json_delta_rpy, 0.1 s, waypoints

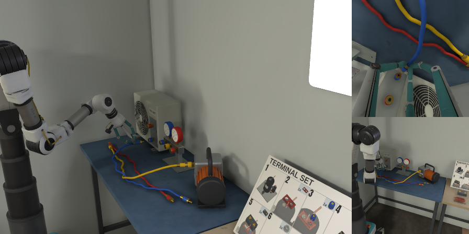R 582 7 74, 50 4 -86, 3 100 7, 4, tips 0 -18 198, 3 1 199, -3 1 199. Base. Camera -146 -1714 815, 47 82 -31, 86 -51 -4

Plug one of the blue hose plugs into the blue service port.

{"arm": {"position": {"x": 4.8, "y": -0.4, "z": 1.3}, "rotation": {"roll": 0.0, "pitch": -0.2, "yaw": 0.0}, "grip": 0.18, "thumb": {"thumb_x": 0.0, "thumb_y": 21.4, "thumb_z": -7.3}, "index": {"index_x": -30.2, "index_y": -17.1, "index_z": -17.2}, "middle": {"middle_x": 30.2, "middle_y": -17.1, "middle_z": -17.1}}, "base": {"forward": 0.8, "left": -0.4, "turn_left": 0.0}}
